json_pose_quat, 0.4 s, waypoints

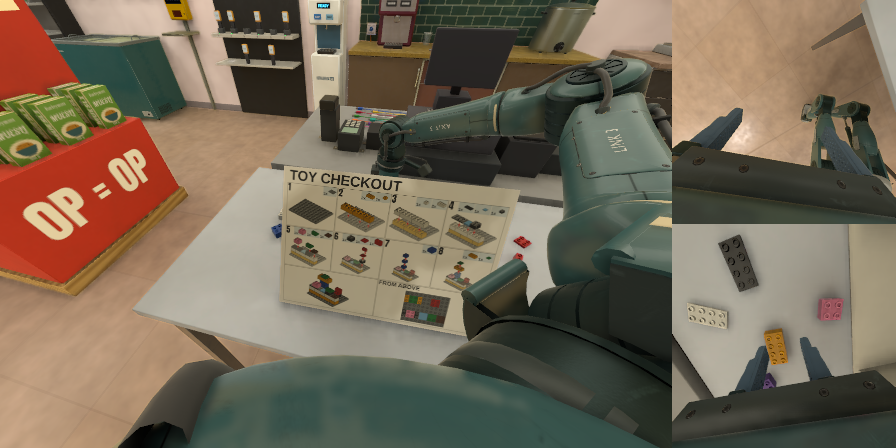R 493 -407 71, 0 0 -100, -75 66 0, 44. L 261 400 247, 0 0 -100, 0 -100 0, 110. Base. Head -29 45. Camera 101 -39 502, 62 -34 -70, -48 -88 0
{"right": {"position": [0.493, -0.407, 0.071], "rotation": [0.002, -0.411, 0.912, 0.001], "gripper": 0.044}, "left": {"position": [0.261, 0.400, 0.247], "rotation": [0.002, -1.000, 0.000, -0.001], "gripper": 0.110}, "base": [0.000, 0.000, 0.000], "head": [-0.499, 0.780]}

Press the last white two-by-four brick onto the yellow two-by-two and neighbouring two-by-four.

{"left": {"position": [0.261, 0.400, 0.248]}, "base": [0.068, 0.054, 0.080], "head": [-0.497, 0.779]}
